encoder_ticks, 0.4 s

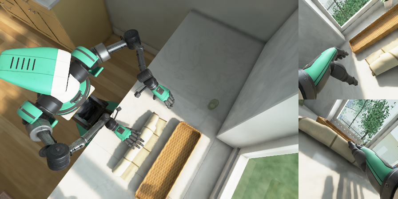R joints 119 15 -128 121 -154 82 -53, 506 3 915, 49 0 -87, 87 -1 49, 29, tips 55 104 75, 26 142 99, 4 153 101, -18 145 98, -40 123 85. L joints 100 66 -74 112 66 -76 47, 556 252 1067, 11 -1 -99, -99 -1 -11, 94, tips 15 7 124, 21 -102 126, 4 -101 125, -12 -101 121, -28 -98 106. Torso joints 228. Base. Camera 715 -87 2082, -21 29 -93, 83 55 -2
3401,2222,595,3426,299,2986,1449,29,55,104,75,26,142,99,4,153,101,-18,145,98,-40,123,85,3184,2802,1205,3323,2802,1188,2586,94,15,7,124,21,-102,126,4,-101,125,-12,-101,121,-28,-98,106,228,0,0,2048

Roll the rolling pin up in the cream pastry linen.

3388,2221,585,3366,288,2936,1433,29,56,103,75,27,146,94,4,153,101,-18,145,97,-40,123,85,3184,2801,1205,3321,2802,1189,2585,94,15,7,125,21,-102,126,4,-102,125,-12,-101,121,-28,-101,104,228,0,0,2048
